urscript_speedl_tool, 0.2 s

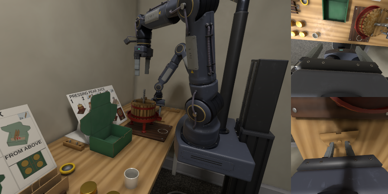R 117 425 1169, 0 100 0, -96 0 27, 35. L -12 64 758, 0 100 0, 38 0 93, 110. Base. Camera 482, 1 24 97, 100 -6 0

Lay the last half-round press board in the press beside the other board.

speedl(in_tool([-0.006, 0.002, 0.049, 0.00, 0.00, -0.02]), a=5) # right
rq_move(175) # right
speedl(in_tool([0.000, 0.000, 0.000, 0.00, 0.00, 0.00]), a=5) # left
rq_move(0) # left
set_base([0.000, 0.000, 0.00])
